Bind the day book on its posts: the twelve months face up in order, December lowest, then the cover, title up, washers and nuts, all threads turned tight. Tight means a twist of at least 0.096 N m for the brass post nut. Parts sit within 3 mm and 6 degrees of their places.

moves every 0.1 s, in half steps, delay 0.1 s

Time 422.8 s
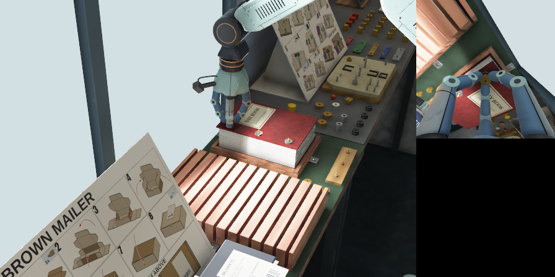C534 R512696565499600500517500599014t500485646i513507646m486507646e580589533

R501504499500514500500t500497500i503502500m497501500
Rt500496500i503502500m497502500
hold
R500500500
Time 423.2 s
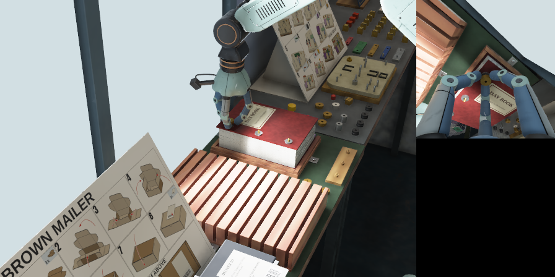C534 R513697565499600500532500595020t500482646i516509647m484508646e580589533

R500500500500492500500i501501500
R500500500500456500500
R500500500500418500500
R500500500500402500500
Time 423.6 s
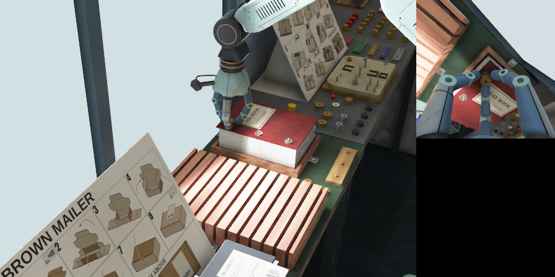C534 R513697564499600500518500598023t500480646i517510647m483509647e580589533

R500500500500400500500
R500500500500400500500
R500500500500400500500
R500500500500398500500
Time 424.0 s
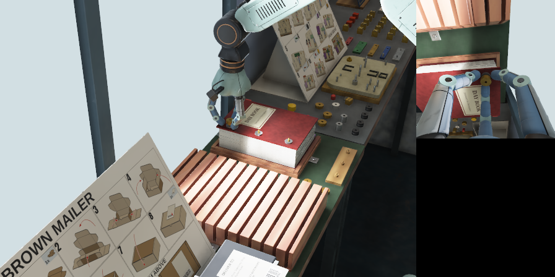C534 R512697564499600500446500584024t500480646i517510647m483509647e580589533

R500500500500398500500
R500500500500400500500
R500500500500398500500
R500500500500398500500
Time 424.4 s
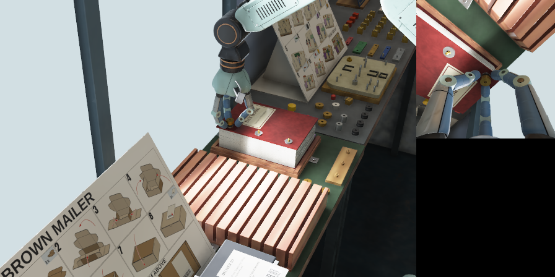C534 R512697564499600499402499522024t500480646i517510647m483510647e580589533

R500500500500398500500
R500500500500398500500
R500500500500400500500
R499500501500400500500
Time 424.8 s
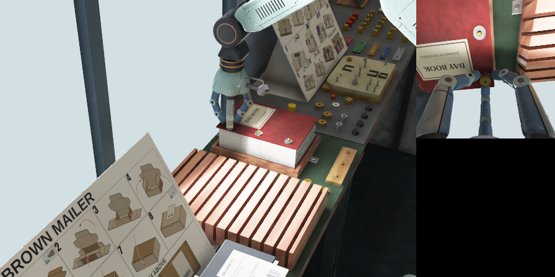C534 R513697564499600499415499447024t500480646i517510647m483509647e580590533

R499500501500398500500
R500500500501398501500
R500500500501398501500
R500500500500398500500
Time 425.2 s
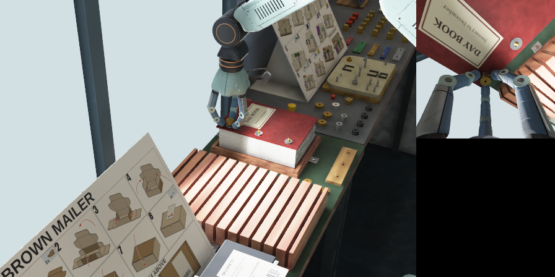C534 R512697565499600499476499403024t500480646i517510647m483510647e580590533

R500502500500398500500
R500500500500398500500
R500500500500402500500t500505500i496497500m505498500
R500500500500426500500
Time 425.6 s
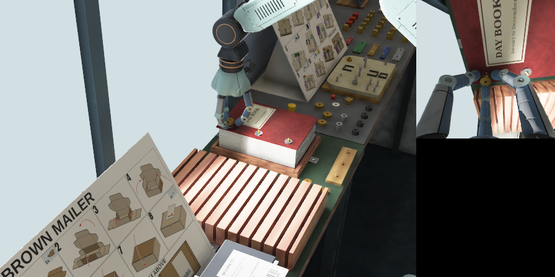C534 R512697565500600499551499414024t500480646i517510647m483510647e580590533

R500502500500454500500i495497500m505498500
R500500500500478500500t500499500i495497500m502499500
Rt500503499i496498498m504498498
Rt500507497i492495495m509495495
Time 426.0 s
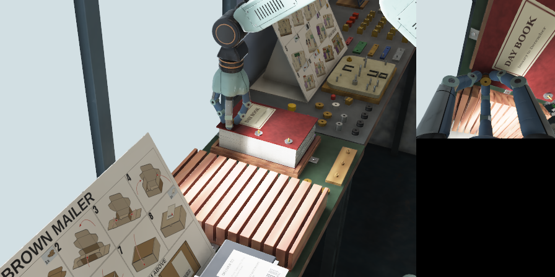C534 R512697565500600499580500440017t500483647i514508648m486508647e580590533

R500502500t500509496i491494494m510495494
R500500500500506500500
R500500500500542500500m510495495
R500500500500582500500i491494495
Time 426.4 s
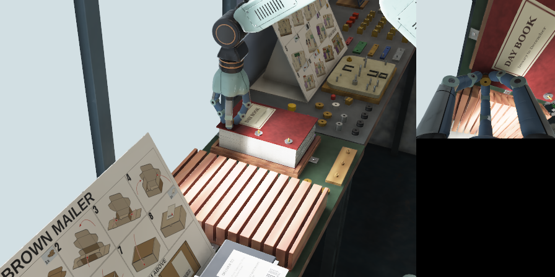C534 R513697565500600499579500439015t500484646i513508646m487507646e580590533

R500500500500600500500i490495495m510493495
R500500500500604500500t500508496i489495494
R501500501500604500500
R501500501500604500500
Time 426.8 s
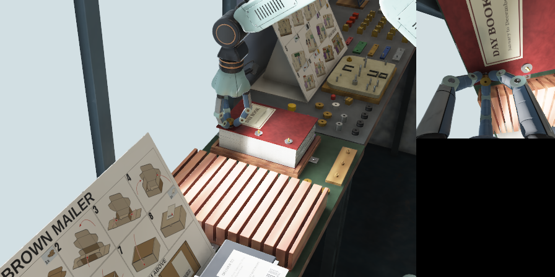C534 R512697565500600499522499402014t500484646i514507646m488508646e580590533

R500498500500606500500
R501498499500604500500
R501500499500604500500
R500500500499604499500
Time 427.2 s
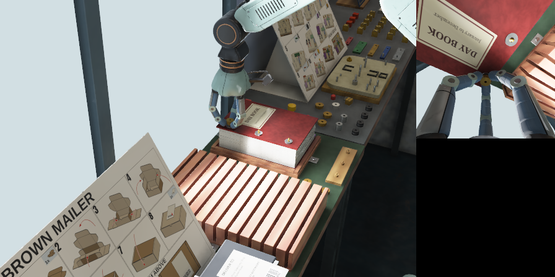C534 R512697565499600499446499416014t500485646i514507646m487508646e580590533

R500500500499602499500m509492494
R501500499500602500500
R501498499500604500500
R501498499500606500500
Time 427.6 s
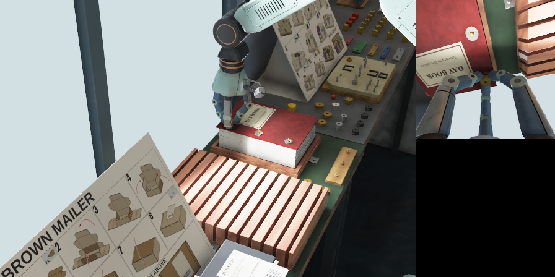C534 R512697565499600499402499479014t500485646i514507646m487508646e580590533

R500500500500606500500
R500498500500604500500
R500498500500602500500
R500500500500602500500
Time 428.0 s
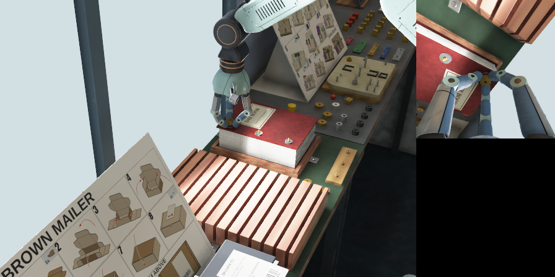C534 R512697565499600500417499555014t500485646i513507646m487508646e580590533

R500498500500604500500
R501498499500604500500
R500498500500604500500
R500498500500596500500t500506498i492497496m507494496
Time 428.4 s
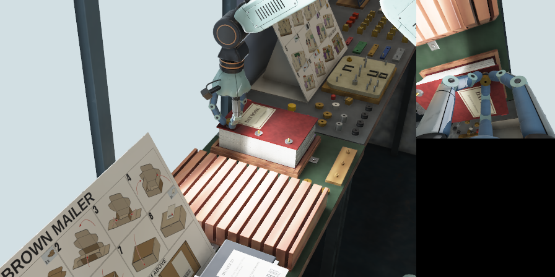C534 R513697565499600500481500598014t500484646i514507646m487508646e580590533

R500498500500568500500t500502499i497499499m502498499
R500498500500534500500t500499500i501500500m499501500
Rt500497500i503502500m497502500
R500500500
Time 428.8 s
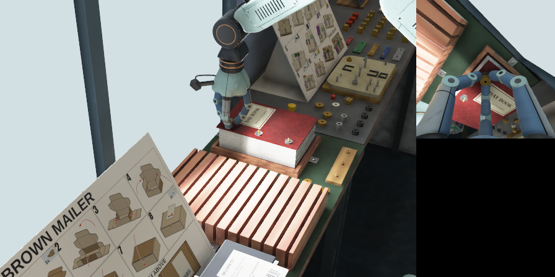C534 R513697565500600500531500595016t500483646i514507647m486508647e580590533

hold
Rt500499500m498501500
R500500500500494500500t500499500i501501500
R500500500500458500500t500499500
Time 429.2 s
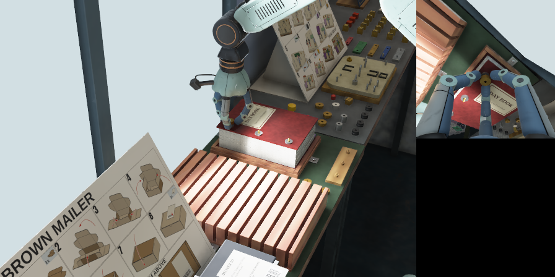C534 R513697565500600500531500595022t500481646i517509646m484510646e580590533

R500500500500418500500
R500500500499402501500t500499500
R500500500499400501500
R500500500500398500500
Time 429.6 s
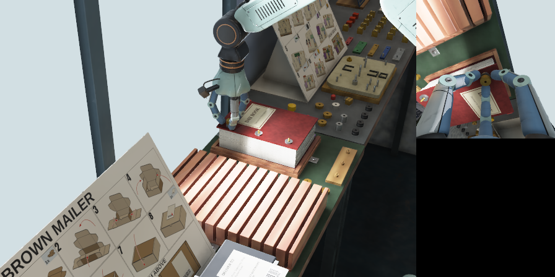C534 R512697565499600499472500596024t500480646i517510646m483510646e580590533

R500500500500398500500
R500500500500398500500
R500500500500398500500
R500500500500398500500
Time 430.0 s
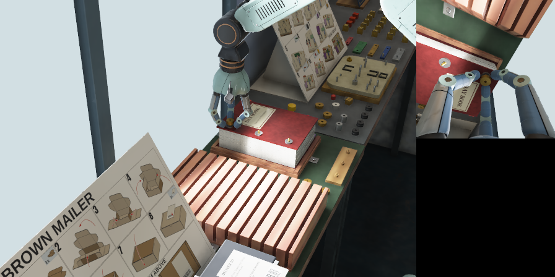C534 R512697565499600499413499549024t500479646i517510646m483510646e580590533

R500500500500400500500
R500500500500398500500
R500500500500398500500
R500500500500398500500
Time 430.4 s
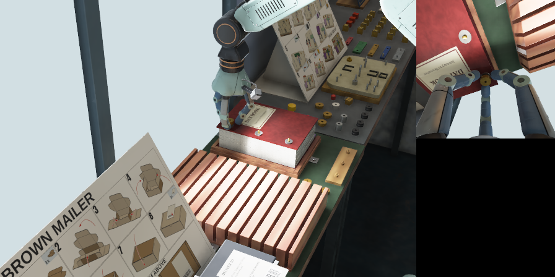C534 R513697565499600499404499474024t500479646i517510646m483510646e580590533

R500500500500400500500
R500500500500398500500
R500500500500398500500
R500500500500398500500
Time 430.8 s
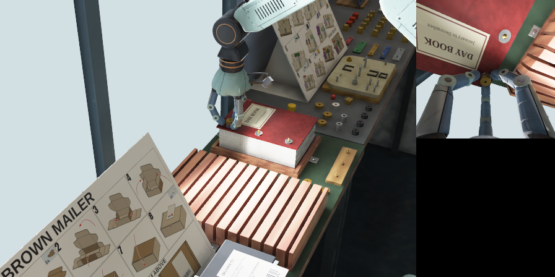C534 R513697565500600499449499414024t500479646i517510646m483510646e580590534

R500500500500398500500
R500500500500398500500
R500500500499398501500
R500500500499398501500
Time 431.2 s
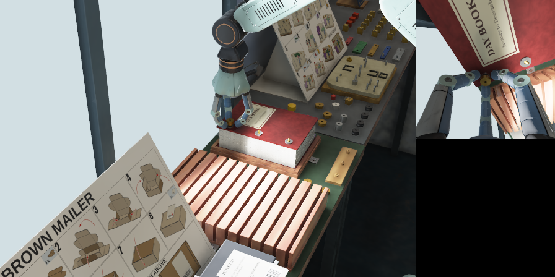C534 R513697565500600499524499403024t500479646i517510646m483510646e580590533

R500500500501404501500t500504500i496498500m504497500
R500500500501426501500
R500500500500454500500t500505500i496498500
R500500500500478500500t500505500i496498500m504498500
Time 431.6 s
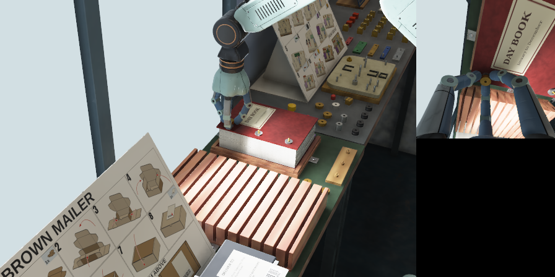C534 R513697565500600499577500436018t500483646i515508647m485508647e580590533

R500500500500492500500t500501499i498498499m503499499
Rt500504497i494496496m508497496
Rt500507496i490493494m512494494
R500500500500508500500t500508496m512494494
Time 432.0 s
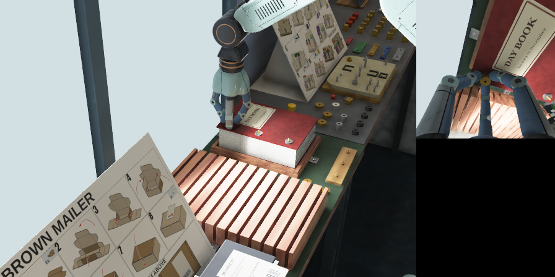C534 R513697564500600499581500441016t500484646i514508646m486507647e580590533

R500498500500544500500m511495494
R500498500500584500500
R501498501500600500500i489496495
R501498501500604500500m508493495
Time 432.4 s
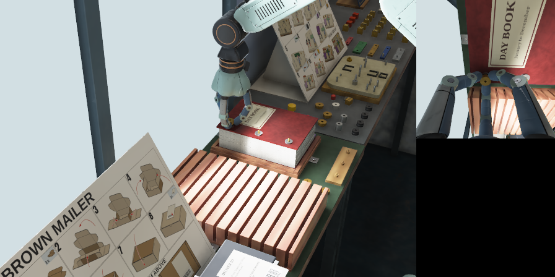C534 R512697564500600499549500413015t500484646i514506646m488508646e580590533

R500500500500604500500
R500498500500602500500
R500498500500604500500
R500500500499604499500
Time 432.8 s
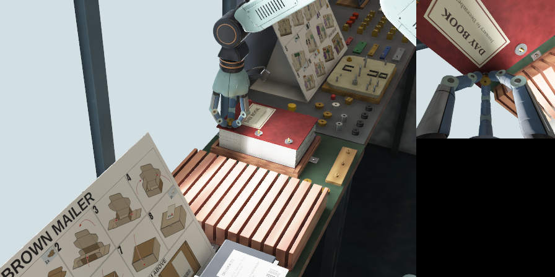C534 R512697565499600499473499404015t500484646i514507646m487508646e580590533

R500498500499604499500
R500498500500604500500
R500498500500604500500
R501498499500602500500
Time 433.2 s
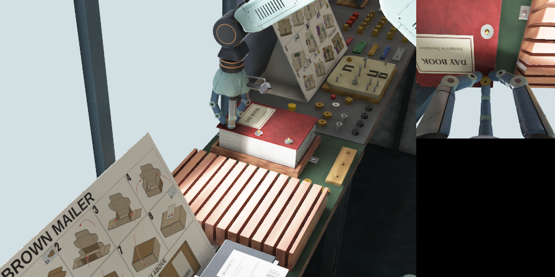C534 R512697565499600499412499452015t500484646i513507646m487508646e580590533

R500500500500602500500i489497495m509492494
R500498500500604500500
R501498499500604500500
R501498499500604500500
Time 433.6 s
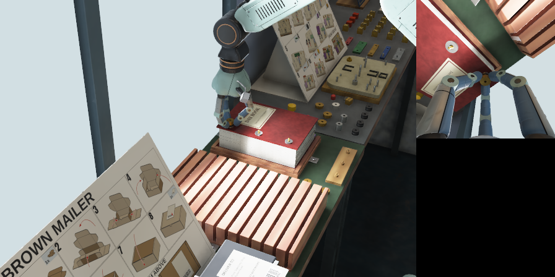C534 R512697565499600499404499528015t500484646i513508646m487507646e580590533

R500498500500604500500
R500498500500604500500
R501498499500604500500
R501498499500604500500
